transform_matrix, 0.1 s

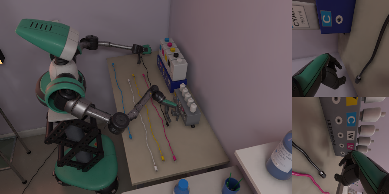R 614 -262 53, -4 -75 -66, 100 -6 0, 15, tips 15 25 125, 15 68 125, 6 44 75, -10 40 66, -22 39 60. L 625 499 52, 4 77 -64, -100 6 1, 15, tips 15 -26 124, 15 -68 125, 6 -44 74, -10 -40 66, -21 -39 60. Base. Camera 237 -1101 1138, 17 69 -70, 97 -24 -1
right matrix: 0.038 0.998 -0.042 0.614 0.660 -0.057 -0.749 -0.262 -0.750 0.000 -0.661 0.053; gripper: 0.015; thumb: 0.015 0.025 0.125; index: 0.015 0.068 0.125; middle: 0.006 0.044 0.075; ring: -0.010 0.040 0.066; little: -0.022 0.039 0.060
left matrix: -0.043 -0.998 0.037 0.625 -0.641 0.056 0.765 0.499 -0.766 0.010 -0.643 0.052; gripper: 0.015; thumb: 0.015 -0.026 0.124; index: 0.015 -0.068 0.125; middle: 0.006 -0.044 0.074; ring: -0.010 -0.040 0.066; little: -0.021 -0.039 0.060
base: 0.000 0.000 0.000

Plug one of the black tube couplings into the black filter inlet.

right matrix: 0.016 1.000 -0.015 0.591 0.667 -0.022 -0.744 -0.248 -0.744 0.002 -0.668 0.037; index: 0.014 0.069 0.126; little: -0.021 0.039 0.060
left matrix: -0.027 -1.000 0.016 0.597 -0.642 0.030 0.766 0.491 -0.766 0.010 -0.643 0.037; index: 0.015 -0.069 0.125; middle: 0.006 -0.043 0.075
